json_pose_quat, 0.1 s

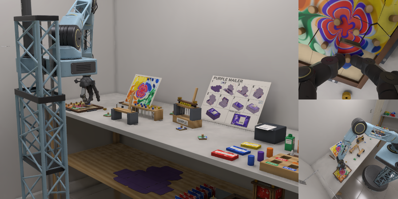R 476 551 56, 0 0 -100, 90 44 0, 7, tips 0 -17 176, 30 95 176, 0 13 178, -30 95 176. Camera -823 -1824 583, 61 77 -19, 79 -62 0
{"arm": {"position": [0.476, 0.551, 0.056], "rotation": [0.001, 0.529, 0.849, 0.000], "gripper": 0.007, "thumb": [0.000, -0.017, 0.176], "index": [0.030, 0.095, 0.176], "middle": [0.000, 0.013, 0.178], "ring": [-0.030, 0.095, 0.176]}}

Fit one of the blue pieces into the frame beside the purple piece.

{"arm": {"position": [0.477, 0.550, 0.053], "rotation": [0.000, 0.528, 0.849, 0.000], "gripper": 0.000, "thumb": [0.000, -0.009, 0.173], "index": [0.030, 0.096, 0.176], "middle": [0.000, 0.002, 0.173], "ring": [-0.030, 0.096, 0.176]}}
